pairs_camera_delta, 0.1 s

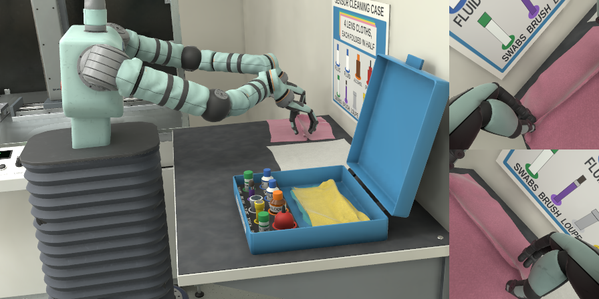R 257 -62 1777, 11 93 34, 99 -13 1, 32, tips 13 18 104, 18 62 105, 4 62 105. L 260 -137 1947, 11 93 34, -99 13 -1, 0, tips 10 -34 105, 17 -40 105, 2 -41 105. Base. Camera 591, -7 -94 -34

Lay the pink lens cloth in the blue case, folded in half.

R: position x=+0 y=+8 z=+2 rotation rx=+0.2 ry=-0.4 rz=+0.3 grip=+8 thumb thumb_x=+0 thumb_y=-4 thumb_z=+0 index index_x=+0 index_y=+4 index_z=+0 middle middle_x=+0 middle_y=+4 middle_z=+0 | L: position x=+0 y=+0 z=+0 thumb thumb_x=+5 thumb_y=-23 thumb_z=-10 index index_x=-2 index_y=+14 index_z=-7 middle middle_x=+2 middle_y=+7 middle_z=-4 | base forward=+0 left=+0 turn_left=+0.0
